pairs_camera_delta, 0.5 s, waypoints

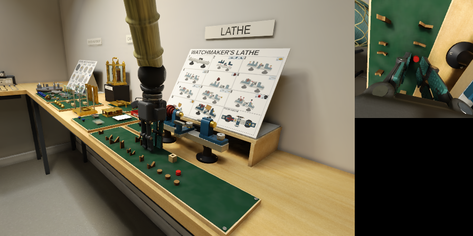R -85 85 689, -3 96 29, 72 -18 67, 25. Base. Camera 305, 3 -96 -29

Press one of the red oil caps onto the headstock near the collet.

position x=+0 y=+0 z=+0 grip=-25 | base forward=+0 left=+0 turn_left=+0.0
